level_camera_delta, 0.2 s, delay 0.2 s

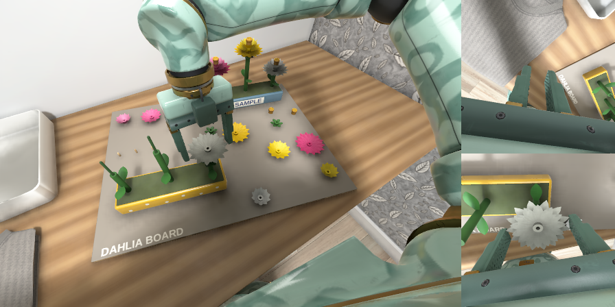R -47 297 236, 8 98 -16, 89 0 46, 83. L -415 196 18, 0 100 0, 48 0 88, 21. Base. Head -24 54. Camera 1226, 0 81 59, 100 0 0

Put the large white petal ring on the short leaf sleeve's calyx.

R500529500500500500498 L500500500 B500500500 E501500
